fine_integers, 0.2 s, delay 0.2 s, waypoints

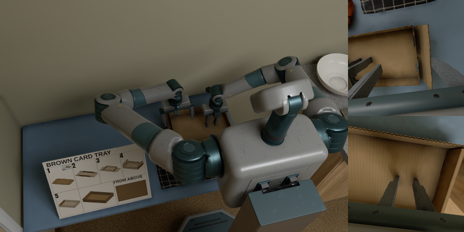R 551 -59 15, 0 0 -100, 0 -100 0, 36. L 550 127 110, 0 -14 -99, 0 99 -14, 128. Base. Camera -386 438 1550, 55 -17 -82, -24 -97 4
55143,-5894,1473,-31408,48,-24,3596,55030,12692,11031,74,31317,-2184,12800,0,0,0

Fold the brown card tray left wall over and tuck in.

55039,-5918,95,-31364,42,11,3581,55110,17118,9149,78,31232,-3436,12800,32,2,0
